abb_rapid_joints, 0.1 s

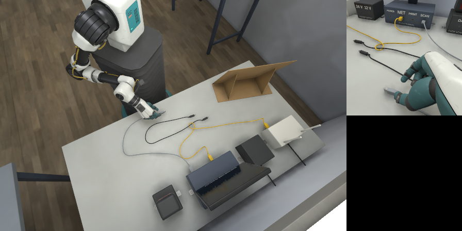R joints -38 14 139 1 -46 58, 312 -233 847, 37 44 -82, 83 -55 9, 10, tips 15 29 125, 15 65 125, 6 43 74, -10 40 66, -22 39 60. Torso joints 342. Base. Camera 560 -522 1682, -18 34 -92, 88 48 1
MoveAbsJ [-37.5,13.6,138.7,0.8,-45.6,57.6], vmax, fine, tool0;
g_MoveTo 10.5;
Set_thumb [15.4,28.7,124.8];
Set_index [15.1,65.2,125.2];
Set_middle [6.3,43.2,74.1];
Set_ring [-9.7,40.4,65.9];
Set_little [-21.6,39.1,59.9];
Set_torso [342.0];
Set_base [0.0,0.0,0.0];

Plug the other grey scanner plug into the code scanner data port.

MoveAbsJ [-35.6,9.3,137.0,1.5,-45.9,52.8], vmax, fine, tool0;
g_MoveTo 10.6;
Set_thumb [15.9,28.8,124.3];
Set_index [14.9,65.0,125.1];
Set_middle [6.1,43.3,74.4];
Set_ring [-9.7,40.3,65.2];
Set_little [-21.3,39.2,59.4];
